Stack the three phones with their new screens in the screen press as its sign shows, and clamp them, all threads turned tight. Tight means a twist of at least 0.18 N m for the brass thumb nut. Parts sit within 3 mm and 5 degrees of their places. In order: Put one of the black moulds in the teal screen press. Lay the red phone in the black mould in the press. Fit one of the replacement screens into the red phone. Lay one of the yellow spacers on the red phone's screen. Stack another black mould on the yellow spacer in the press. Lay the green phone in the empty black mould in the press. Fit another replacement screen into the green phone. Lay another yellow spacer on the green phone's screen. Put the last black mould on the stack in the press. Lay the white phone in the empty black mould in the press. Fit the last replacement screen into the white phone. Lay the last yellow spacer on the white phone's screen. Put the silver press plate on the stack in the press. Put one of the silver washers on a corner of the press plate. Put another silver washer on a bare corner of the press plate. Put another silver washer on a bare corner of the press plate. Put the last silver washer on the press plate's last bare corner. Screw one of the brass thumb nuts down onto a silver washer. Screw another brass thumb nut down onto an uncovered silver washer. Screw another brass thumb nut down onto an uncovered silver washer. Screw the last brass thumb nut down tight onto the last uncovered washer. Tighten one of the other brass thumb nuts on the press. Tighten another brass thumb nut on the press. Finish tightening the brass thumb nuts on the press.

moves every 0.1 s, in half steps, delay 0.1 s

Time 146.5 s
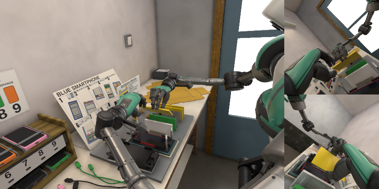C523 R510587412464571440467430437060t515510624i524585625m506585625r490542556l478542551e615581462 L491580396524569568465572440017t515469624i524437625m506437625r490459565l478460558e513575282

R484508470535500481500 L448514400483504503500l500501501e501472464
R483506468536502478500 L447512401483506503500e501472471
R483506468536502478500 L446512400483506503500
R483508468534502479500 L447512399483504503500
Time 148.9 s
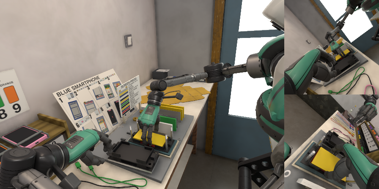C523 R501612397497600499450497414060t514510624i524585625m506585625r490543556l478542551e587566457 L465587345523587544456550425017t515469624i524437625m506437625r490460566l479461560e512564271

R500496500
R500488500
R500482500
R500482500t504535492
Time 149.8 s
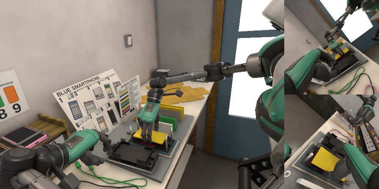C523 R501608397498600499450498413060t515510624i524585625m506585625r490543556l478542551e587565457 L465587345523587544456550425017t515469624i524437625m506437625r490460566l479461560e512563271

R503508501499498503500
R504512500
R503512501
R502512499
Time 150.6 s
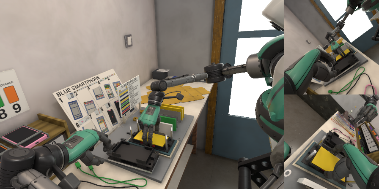C523 R501612397496600498451497413060t515511624i524585625m506585625r490543556l478542551e587567457 L465587345523587544456550425017t515469624i524437625m506437625r490460566l479461560e512563271

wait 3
R500502500
hold
hold
Rt501518498i499490500m500491499
Rt500499500i500499500m500499500
Ri500501500m500501500
Rt500499500i500502500m500502500
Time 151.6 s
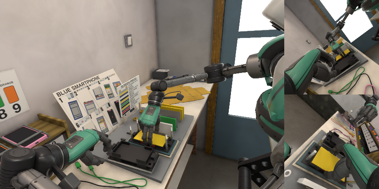C523 R501612397496600498451497413061t515509624i524586625m506586625r490543556l478542551e587567457 L465587345523587544456550425017t515469624i524437625m506437625r490460566l479461560e512563271

Rt500499500i500502500m500502500
Rt500498500i500503500m500503500
Rt500493500i500506500m500506500r500498503l500498503
Rt500495500i500504500m500505500r500497504l500499503
Rt500497500i500501500m500501500r500498506l501498506
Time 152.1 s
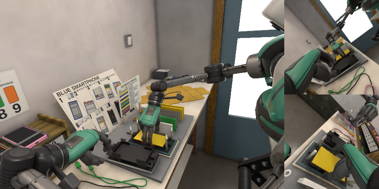C523 R501612397496600498451497413070t515505624i524590625m506590625r490542557l478542551e587567457 L465587345523587544456550425017t515469624i524437625m506437625r490460566l479461560e512563271

Rt500501500i500498500m500498500l500500504
Rm500497500r500500503l500500503
Rr500500502l500500502
Ri500499500r500500502
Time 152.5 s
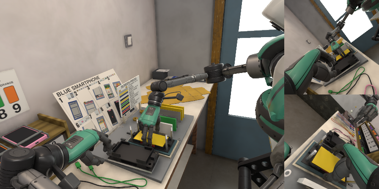C523 R501612397496600498451497413072t515503624i524591625m506590625r490540563l478540557e587567457 L465587345523587544456550425017t515469624i524437625m506437625r490460566l479461560e512563271

Rr500500502
Rr500500502l501500501
R500486500t500495500i500505500m500506500
R500462500t500490500i500510500m500510500r500500501l500499501
R500432500l500499501
R499406498e488456507
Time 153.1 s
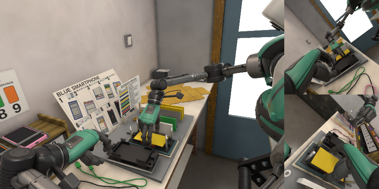C523 R501609397496600498451497413081t515499624i524595625m506595626r490540566l479540559e587566457 L465587345523587544456550425017t515469624i524437625m506437625r490460566l479461560e512563271

R485404483500498500500
R462422460502496499500
R440454436501492497500
R426480421501492497500
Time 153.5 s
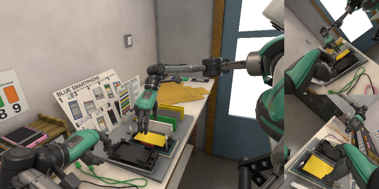C523 R498592394496600499452497412092t515493624i524600625m506600625r490540566l478539560e581558455 L465587346523587544456550425017t515469624i524437625m506437625r490460566l479461560e512564271

R429514422499492498500
R438546433500492500500
R457568453e464516438
R478568476500498500500
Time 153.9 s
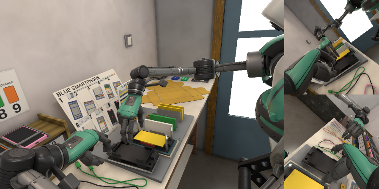C523 R484593378499600498457498410092t515493624i524600625m506600625r490540566l478539560e567557438 L464587345523587544456550425017t515469624i524437625m506437625r490460566l479461560e512564271

R494552494
R500526500
R500506500
hold
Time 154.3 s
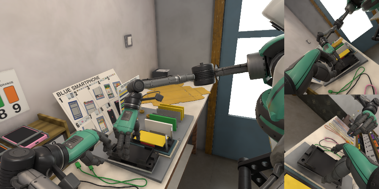C523 R481603375499600498458498409091t515493624i524600625m506600625r490540566l478539560e565560433 L465587346523587544456550425017t515469624i524437625m506437625r490460566l479461560e512563271

hold
R500514500
R501526502
R501528502
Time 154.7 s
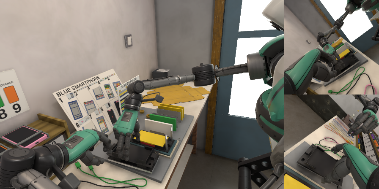C523 R481605375499600498458498409091t515493624i524600625m506600625r490540566l478539560e565561433 L465587345523587544456550425017t515469624i524437625m506437625r490460566l479461560e512563271

R500522500
R500518500
R502518499
hold
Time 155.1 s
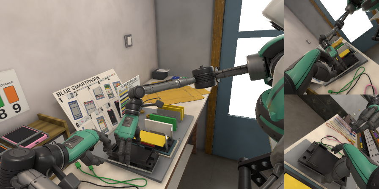C523 R481610375499600498458498409091t515493624i524600625m506600625r490540566l478539560e565563432 L465587345523587544456550425017t515469624i524437625m506437625r490460566l479461560e512563271

R500504500
hold
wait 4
R500496500
hold
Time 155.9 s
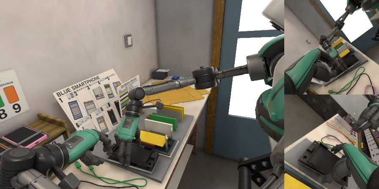C523 R481611375499600498458498409091t515493624i524600625m506600625r490540566l478539560e565564432 L465587345523587544456550425017t515469624i524437625m506437625r490460566l479461560e512563271

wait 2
Rt500503500i500497500m500497500
Rt500506500i500495500m500495500
Ri500495500
Rt500505500i500495500m500495500
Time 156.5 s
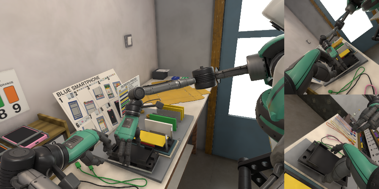C523 R481611375499600498458498409086t515496624i524597625m506597625r490540566l478539560e565564432 L465587345523587544456550425017t515469624i524437625m506437625r490460566l479461560e512563271

Rt500505500i500495500m500495500
Rt500501500i500495500m500495500
Rt500508501m500497500
Rt501528500i499488501m500489499r500500498l500500498
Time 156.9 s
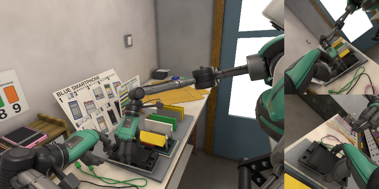C523 R481611375499600498458498409078t515499624i524592625m506592625r490540566l478539560e565564432 L465587345523587544456550425017t515469624i524437625m506437625r490460566l479461560e512563271

Rt502546494i499480500m500482497r500500497l501500497
Rt503550491i498476499m500478496
Ri498475499m500477496r500500497l501501497
Rm499476496r500500497
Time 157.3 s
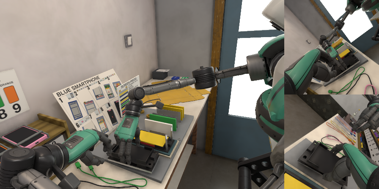C523 R481611375499600498458498409074t515503625i524592625m506592625r490540563l479539557e565564432 L465587345523587544456550425017t515469624i524437625m506437625r490460566l479461560e512563271

Ri499474499l501500498
Rr500500497l500500498
hold
R502496499m500476496r500501497l500500498
R502480499
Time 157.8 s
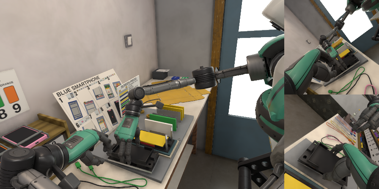C523 R481610375499600498458498409074t515503625i524592625m506592625r490540559l479540554e565564432 L465587345523587544456550425017t515469624i524437625m506437625r490460566l479461560e512563271

R500458500l500501498
R501434502r499501499
R505424504e497462514 L503498501
R516426518500502500500 L508498514497500499500
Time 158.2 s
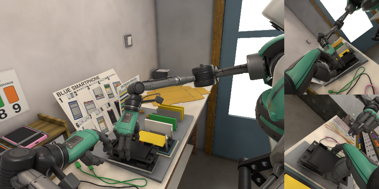C523 R481603375499600498458498409074t515503625i524592625m506592625r490541557l479541552e565561433 L465587345523587544456550425017t515469624i524437625m506437625r490460566l479461560e512563271

R531440540500504500500r500501499l500501499 L518496529494500501500e499492498
R549464561500506500500 L529492551490500506500
R560486576500506500500 L538488566485500509500
R565500580500506500500 L543488570485500509500
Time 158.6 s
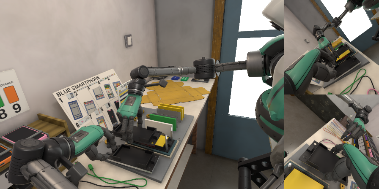C523 R487591382498600498456498410074t515503625i524592625m506592625r490542556l478542551e569556443 L467586351522589541455546423017t515469624i524437625m506437625r490460566l479461560e512562271

R559502574500506500500 L540488565486500508500
R544514553e549506545 L529492548490500506500
R525524529499502498500 L516494530
R511520510 L507498512498498501500
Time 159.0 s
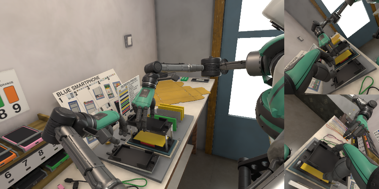C523 R498592397497600499452498412074t515503625i524592625m506592625r490542556l478542551e582558456 L475584363517593531453536419017t515469624i524437625m506437625r490460566l479461560e511562274

R503508501501500497500 L502498503
R500498500 L500498500500500500500
hold
hold
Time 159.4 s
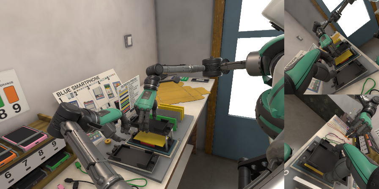C523 R500595398499600499452498412074t515503625i524592625m506592625r490542556l478542551e584559457 L476584365516594531453535419017t515469624i524437625m506437625r490460566l479461560e510562274

R500506500
R498512501499502498500 L502500499
R500516500
R500514500
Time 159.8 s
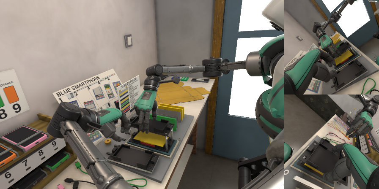C523 R500596398499600498452498412074t515503625i524592625m506592625r490542556l478542551e584559457 L476584365517594531453535419017t515469624i524437625m506437625r490460566l479461560e510562275

hold
hold
hold
hold
R500504500
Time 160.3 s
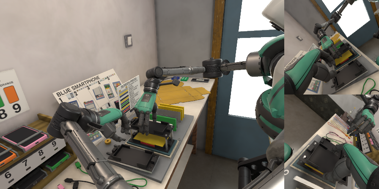C523 R499598398500600498451498413074t515503625i524592625m506592625r490542556l478542551e584560457 L476584365517594531453535419017t515469624i524437625m506437625r490460566l479461560e510562274

R500508500
R502512499
R502510499
R502510499
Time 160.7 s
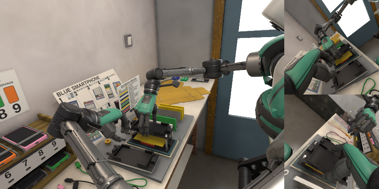C523 R499600398500600498451498413074t516503625i524592625m506592625r490542556l478542551e584561456 L476584365517594531453535419017t515469624i524437625m506437625r490460566l479461560e510562274

R500508500
R499506498
hold
R502500499
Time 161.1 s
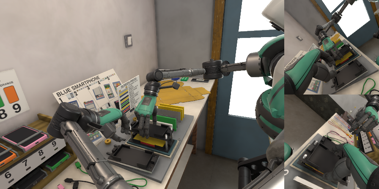C523 R499601398500600498451498413074t516503625i524592625m506592625r490542556l478542551e584562456 L476584365517594531453535419017t515469624i524437625m506437625r490460566l479461560e510562274

R503500501
hold
R499500503
hold
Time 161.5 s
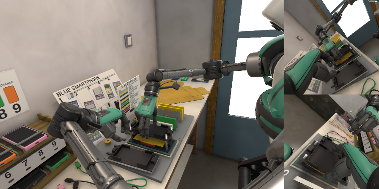C523 R500602398500600498451498413074t516503625i524592625m506592625r490542556l478542551e584562456 L476584365517594531453535419017t515469624i524437625m506437625r490460566l479461560e510562274

R497500499
R499500498t504547490i497474498r500501500
R502500499
hold
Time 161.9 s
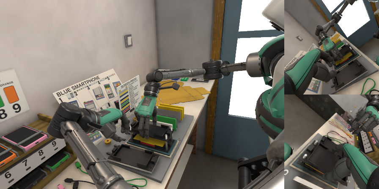C523 R499602398500600498451498413074t516503625i523592625m506592625r490543556l478542551e584562456 L476584365516594531453535419017t515469624i524437625m506437625r490460566l479461560e510562274

hold
R500500500
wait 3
R500518500
R500536500500498500500
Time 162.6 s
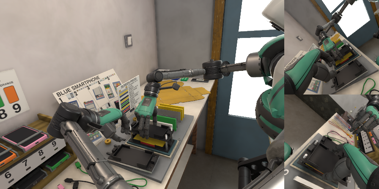C523 R499602398500600498451498413074t516503625i523592625m506592625r490543556l478542551e584562456 L476584365517594531453535419017t515469624i524437625m506437625r490460566l479461560e510562274

R500544500
R500534500t502547491i499474499
R502520499
hold
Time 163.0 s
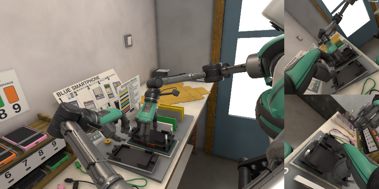C523 R499610398500600498452498412074t517503625i523592625m506592625r490543556l478542551e585566455 L476584365517594531453535419017t515469624i524437625m506437625r490460566l479461560e510562274

hold
hold
R500500500500498500500t500525499i500487500m500488499
Rt501500500i500499500m500499500
Rt500499500i500501500m500501500
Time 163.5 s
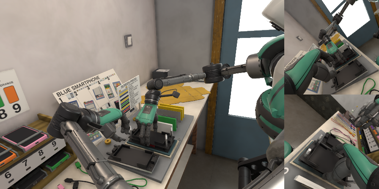C523 R499611398500600498453498412075t516502625i523592625m506592625r490543556l478542551e585566455 L476584365517594531453535419017t515469624i524437625m506437625r490460566l479461560e510562274

Rt500499500i500502500m500502500
Rt500499500i500502500m500502500
R501498502t500499500i500503500m500503500
Rt499495500i500504500m500504500r500498503l500499503
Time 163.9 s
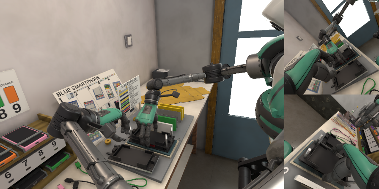C523 R499611398500600498453498412081t517499624i523595625m506594625r490543556l478542551e585566455 L476584365517594531453535419017t515469624i524437625m506437625r490460566l479461560e510562274

Rt499497500i500503500r500497504
Ri500501500m500501500r500498506l501498506
Rt499501500i500499500l501499503
Rl500500502
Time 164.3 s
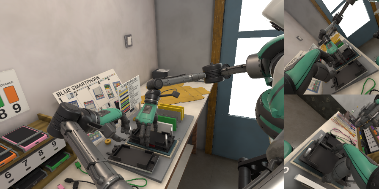C523 R499611398500600498453498412087t516496624i524598625m506598625r490540561l478540555e585566455 L476584365517594531453535419017t515469624i524437625m506437625r490460566l479461560e510562274

Rr500500502l500500502
Rr500500502
Rr500500502
Rr500500502l500500502
R500488500t500501500i500499500r500500502l501499502 Lt500499500m500501500
R500466500t500511501i500494501m500494500r500500501l501500501 Lt501492498i499503499m500504498r500500499l500499499
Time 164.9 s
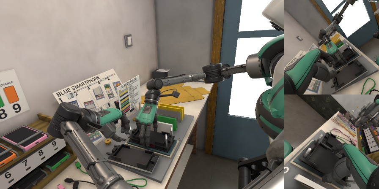C523 R499611398500600498453498412086t515496624i523597625m506597625r490540565l478540559e585566455 L476584365517594531453535419017t515469624i524437625m506437625r490460566l479461560e510562274

R500436500t500502500i500497500m500498500e495468508 L504500507t500498500i500501500m500502500r499500500l501500500
R504412502t500510501i500495501m500495500e495458510 L511500522499500503500t501494499i500502500m500503499r500500499l500500499
R511406519495500503500t500497499i500501499m501500500e513464520 L523502545497500507500t501487495i499506498m500506497r500500498l500500498
R528422549487500506500i500501500 L537504571495500508500t500501500i500499500m500500501r500500501l500500501
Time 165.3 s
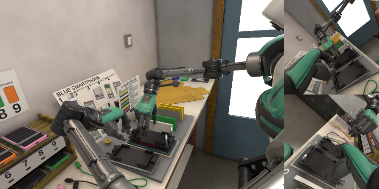C523 R500597399499600498453498412074t515504625i523592626m506593625r490540566l479539559e584561456 L477584368516594530453534419009t515464623i524439625m506440625r490460565l479461559e510562275

R544446576480500510500m500501500 L546504591496500509500t499506502i500499501r500500501l500500501e486502539
R552472593477500512500 L553506601495498510500i501497502m500496502e484500547
R556486599474500516500 L553506601495498510500e484500554
R556492599473502514500 L553508601495500510500e485502563
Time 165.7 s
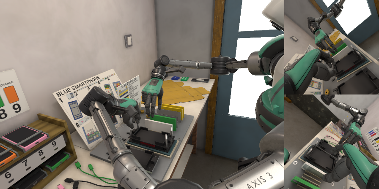C523 R508587414491598484454482413079t515500624i523594626m506594625r490540566l479539559e597560465 L486586386509596526451527417012t515466624i524439626m506440625r490460566l478461560e507563283

R558492598473502514500 L553506601496500509500e486500569
R557492597473500514500 L553506601497498511500
R556492599475500513500 L552506600497498511500
R556492599475500513500 L552508600496498512500
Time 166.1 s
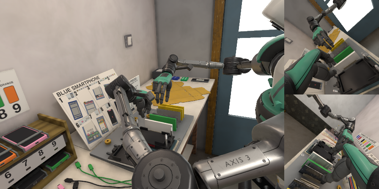C523 R520584433480592466456461419079t515500624i523594626m506594625r490540566l479540559e616564470 L497587407502597523450521416013t515467625i524439626m506439625r490460566l478461560e504563297

R552492593475500513500 L551518598495500510500
R546494580478500511500e539498502 L546538591496500509500
R535496561484500508500e523496503 L535552568497500507500
R520498537490500504500 L517558536500498504500
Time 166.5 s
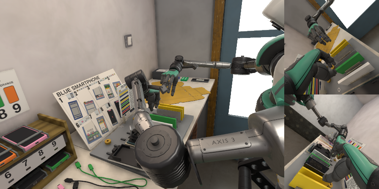C523 R530583451472583452460445427079t515500624i523594626m506594625r490540566l479540559e628565471 L507593426496598520448515416013t515467625i524439626m506439625r490460566l478461560e505562315

R509498515495500503500 L506546513501498502500e504514507
L501524502
hold
hold
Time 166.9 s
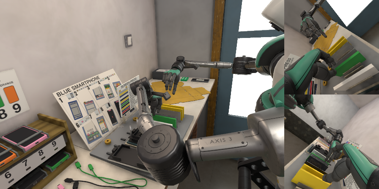C523 R531582454470581450462441429079t515500624i523594626m506594625r490540566l479540559e630564471 L508601429495598519449514415013t515467625i524439626m506439625r490460566l478461560e506565319

hold
hold
L499510498
L499518498
